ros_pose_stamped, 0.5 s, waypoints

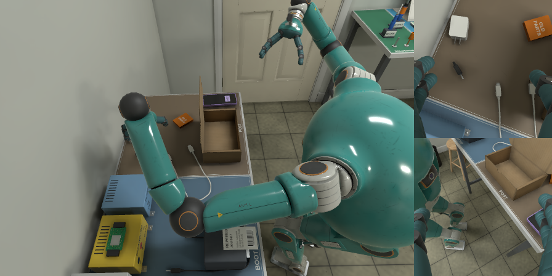R 360 -228 231, -6 83 -55, 100 7 -1, 126, tips 0 -75 146, 12 74 147, -12 74 147. L 644 256 149, 37 -34 -86, -65 -76 2, 115, tips 0 67 145, 12 -66 147, -12 -66 147. Base. Camera 153 635 763, 36 -55 -76, -86 -50 -5
right_pose: {position: {x: 0.3600, y: -0.2275, z: 0.2310}, orientation: {x: -0.603, y: -0.643, z: -0.319, w: 0.349}}
right_gripper: {position: 0.1261}
right_thumb: {thumb_x: 0.0000, thumb_y: -0.0749, thumb_z: 0.1456}
right_index: {index_x: 0.0115, index_y: 0.0736, index_z: 0.1467}
right_middle: {middle_x: -0.0115, middle_y: 0.0736, middle_z: 0.1467}
left_pose: {position: {x: 0.6442, y: 0.2556, z: 0.1495}, orientation: {x: 0.907, y: -0.330, z: 0.242, w: 0.100}}
left_gripper: {position: 0.1151}
left_thumb: {thumb_x: 0.0000, thumb_y: 0.0667, thumb_z: 0.1453}
left_index: {index_x: 0.0115, index_y: -0.0655, index_z: 0.1468}
left_middle: {middle_x: -0.0115, middle_y: -0.0655, middle_z: 0.1468}
base: {forward: 0.0000, left: 0.0000, turn_left: 0.000}

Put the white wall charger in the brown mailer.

right_pose: {position: {x: 0.3600, y: -0.2276, z: 0.2310}, orientation: {x: -0.603, y: -0.642, z: -0.320, w: 0.349}}
left_pose: {position: {x: 0.7350, y: 0.1993, z: 0.0782}, orientation: {x: 0.903, y: -0.375, z: 0.191, w: 0.085}}
left_gripper: {position: 0.1158}
left_thumb: {thumb_x: 0.0000, thumb_y: 0.0670, thumb_z: 0.1452}
left_index: {index_x: 0.0115, index_y: -0.0660, index_z: 0.1467}
left_middle: {middle_x: -0.0115, middle_y: -0.0660, middle_z: 0.1467}
base: {forward: -0.0002, left: 0.0002, turn_left: 0.000}
